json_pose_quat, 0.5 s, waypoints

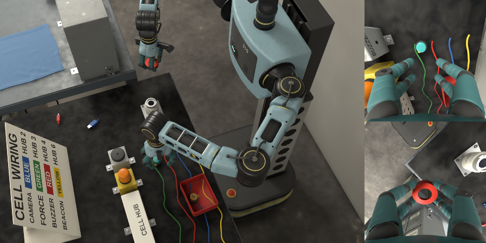R 395 -175 1031, 0 0 -100, 64 76 0, 29, tips 18 -23 130, 19 22 130, -19 23 130, -19 -24 131. L 489 205 1002, -1 0 -100, -98 18 1, 41, tips 19 28 131, 19 -29 131, -19 -27 131, -19 28 131. Base. Camera 621 884 2344, -16 -50 -85, -94 33 -2
{"right": {"position": [0.395, -0.175, 1.031], "rotation": [0.001, 0.343, 0.939, 0.000], "gripper": 0.029, "thumb": [0.018, -0.023, 0.130], "index": [0.019, 0.022, 0.130], "middle": [-0.019, 0.023, 0.130], "ring": [-0.019, -0.024, 0.131]}, "left": {"position": [0.489, 0.205, 1.002], "rotation": [0.003, 0.642, -0.767, -0.003], "gripper": 0.041, "thumb": [0.019, 0.028, 0.131], "index": [0.019, -0.029, 0.131], "middle": [-0.019, -0.027, 0.131], "ring": [-0.019, 0.028, 0.131]}, "base": [0.000, 0.000, 0.000]}

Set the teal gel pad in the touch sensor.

{"right": {"position": [0.394, -0.175, 1.032], "gripper": 0.014, "thumb": [0.018, -0.013, 0.127], "index": [0.020, 0.003, 0.123], "middle": [-0.018, 0.002, 0.123], "ring": [-0.018, -0.003, 0.124]}, "left": {"position": [0.500, 0.185, 0.988], "rotation": [-0.002, 0.542, -0.841, -0.001], "gripper": 0.040, "index": [0.019, -0.028, 0.131], "ring": [-0.019, 0.027, 0.131]}}
